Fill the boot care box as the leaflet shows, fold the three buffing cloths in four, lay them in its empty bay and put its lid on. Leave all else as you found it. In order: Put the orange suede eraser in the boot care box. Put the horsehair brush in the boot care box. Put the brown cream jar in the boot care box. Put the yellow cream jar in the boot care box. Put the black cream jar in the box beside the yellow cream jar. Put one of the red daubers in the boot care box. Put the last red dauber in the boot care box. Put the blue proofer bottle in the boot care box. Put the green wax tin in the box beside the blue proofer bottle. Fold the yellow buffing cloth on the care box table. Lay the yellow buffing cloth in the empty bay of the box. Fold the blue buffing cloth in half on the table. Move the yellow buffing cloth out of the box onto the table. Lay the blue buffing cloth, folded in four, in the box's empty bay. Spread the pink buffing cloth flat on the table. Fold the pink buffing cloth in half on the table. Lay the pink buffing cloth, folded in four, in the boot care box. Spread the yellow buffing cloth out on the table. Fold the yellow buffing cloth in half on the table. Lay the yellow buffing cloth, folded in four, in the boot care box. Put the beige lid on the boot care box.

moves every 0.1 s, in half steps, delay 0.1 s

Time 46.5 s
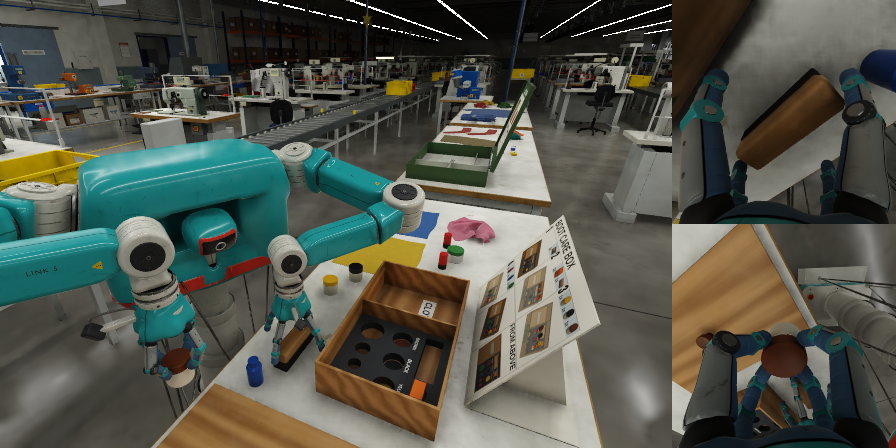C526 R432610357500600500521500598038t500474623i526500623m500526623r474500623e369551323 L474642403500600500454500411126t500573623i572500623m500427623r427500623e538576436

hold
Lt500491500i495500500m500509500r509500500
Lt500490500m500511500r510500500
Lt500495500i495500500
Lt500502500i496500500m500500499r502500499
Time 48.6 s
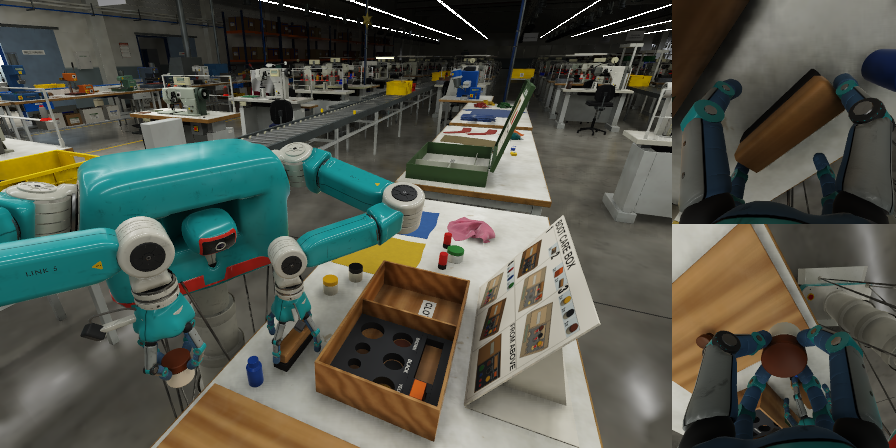C526 R432610357500600500521500598038t500474623i526500623m500526623r475500623e369551323 L474642403500600499454499411118t500567623i562500625m500435623r440500624e537576436

Ri484499494r516499494 Lt500493502i494500501m500512502r506500501
Ri484499494r516499494 L500490500t500488502i486500501m500519502r514500501
Ri484499494r516499494 L500484500t500482502i477500501m500527501r522500500
Ri484499494r516499494 L500480500t500482502i481500500m500528501r519500500e501480496
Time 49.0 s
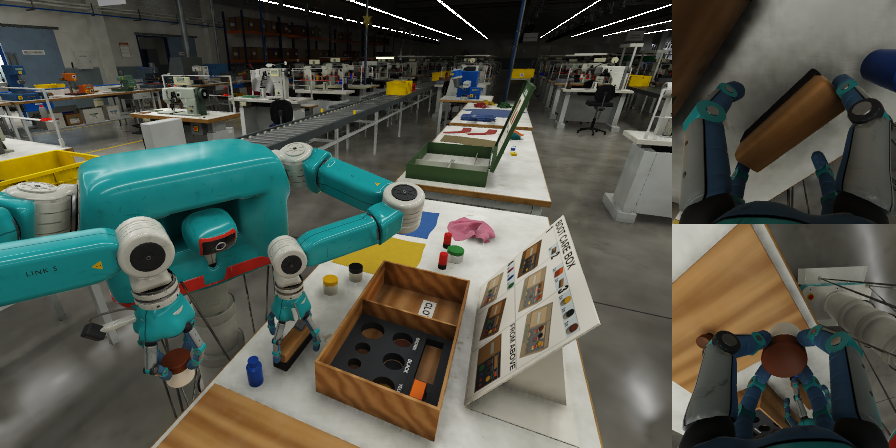C526 R432610357500600500521500598038t500474623i526500623m500526623r475500623e369551323 L474641403500600499454499411115t500565624i551500626m500436623r452500625e538575436

Ri484499494r516499494 L498478502t500487502i493500500m500522502r507500500e501480496
Ri484499494r516499494 L498472502t500492502i506500500m500516502r494500501
Ri484499494r516499494 L500464502t500494501i513500500m500512502r487500500
Ri484499494r516499494 L500456502t500496501i514500500m500509502r486500500
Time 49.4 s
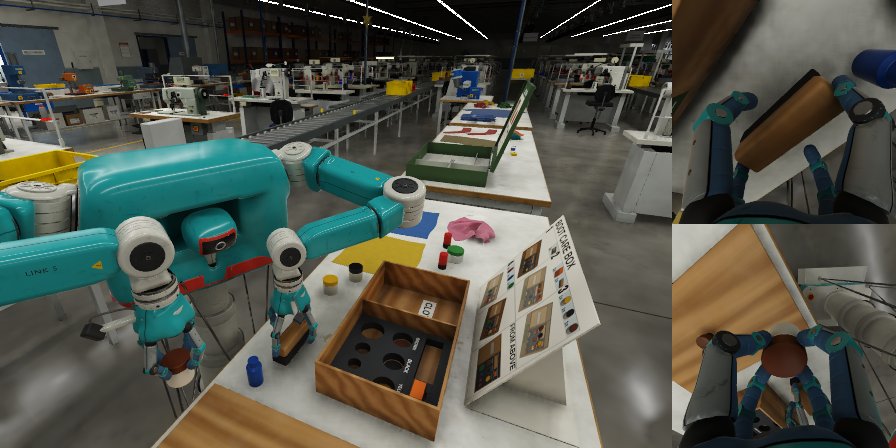C526 R432610357500600500521500598038t500474623i526500623m500526623r475500623e369551323 L474635403500600499454499411117t500566623i547500626m500436623r455500626e538571436

Ri484499494r516499494 L500452502t500497501i512500499m500507501r488500499
Ri484499494r516499494 L498460502i509500499m500506501r491500499
Ri484499494r516499494 L498474502t500498501i507500499m500505501r493500499
Ri484499494r516499494 L500486500i505500499m500504501r495500499
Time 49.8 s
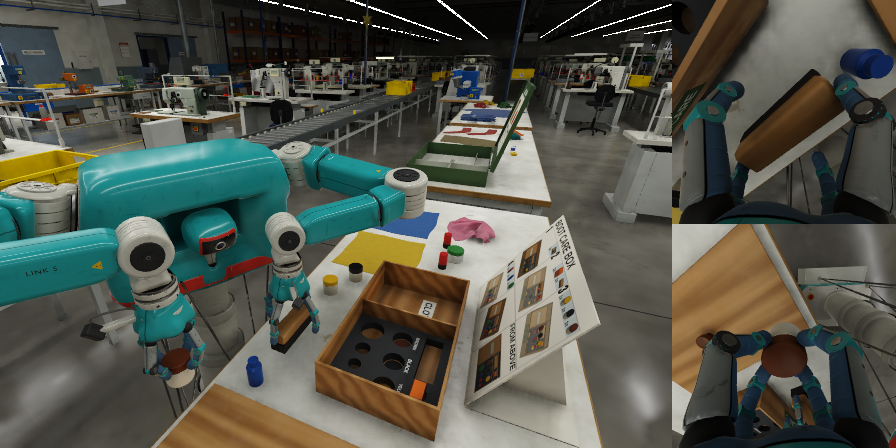C526 R432610357500600500521500598038t500474623i526500623m500526623r475500623e369551323 L473627403500600499454499411118t500567623i560500625m500436623r442500625e538566436

Ri484499494r516499494 Lt500498500i504500499
Ri484499494r516499494 L500496502t500496501i499500500m500507501r501500500
Ri484499494r516499494 Lt500492502i492500501m500513502r508500501
Ri484499494r516499494 Lt500487502i483500501m500521502r516500501
